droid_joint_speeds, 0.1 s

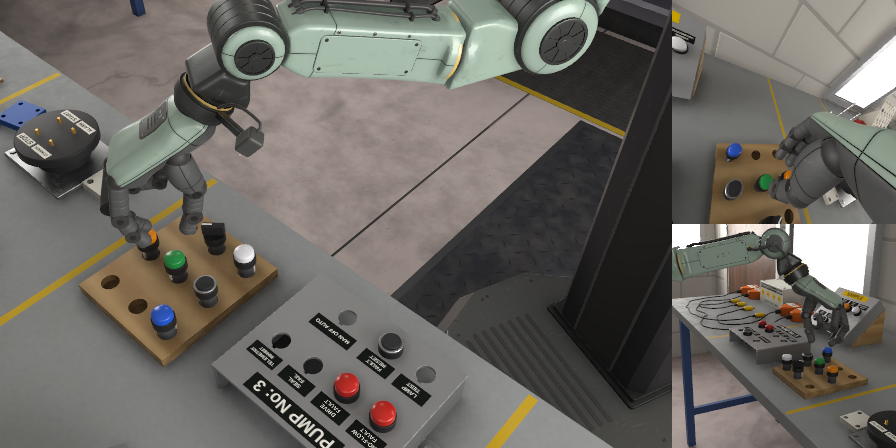R joints 7 20 83 -5 -68 8, 716 -70 114, -1 0 -100, 97 -25 -1, 32, tips 20 31 149, 31 82 150, 8 82 150, -14 48 79. Torso joints 755. Camera 772 553 723, -29 -64 -72, -91 41 0

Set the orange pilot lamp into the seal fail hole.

[0.32, 0.25, -0.53, 0.32, 0.28, -0.53, 0.72, 0.000, 0.000, 0.000, 0.000, 0.000, 0.000, 0.000, 0.000, 0.000, 0.000, 0.000, 0.000, 0.000]
